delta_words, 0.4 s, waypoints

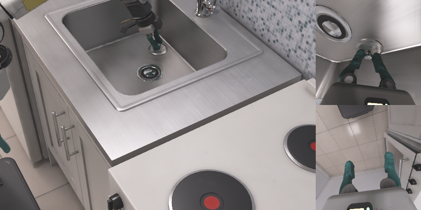R -381 882 727, 1 100 0, 85 0 52, 72. L 8 1057 1375, 38 92 -9, 23 0 97, 18. Camera 1113, 1 70 71, 100 -1 0

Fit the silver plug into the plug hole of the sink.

R near 1 tipaway 0 L left 24 up 2 near 81 tipaway 0 close 18
